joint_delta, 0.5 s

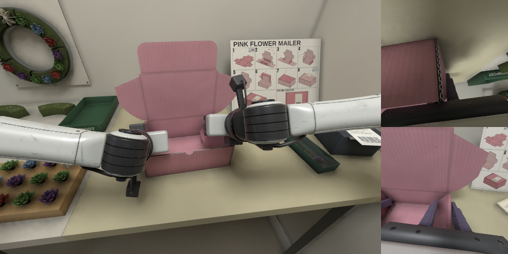R joints 104 48 -103 129 -138 75 -85, 543 -159 57, 79 4 -61, -2 -100 -9, 41. L joints 106 22 -110 118 -139 81 -73, 553 52 32, 82 0 -58, 0 100 0, 10. Torso joints 239. Base. Head -10 37. Camera 154 -15 362, 79 -14 -60, -17 -98 0

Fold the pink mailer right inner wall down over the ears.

R477498458504410518500480 L492499487507471497511499 B500500500 E501500
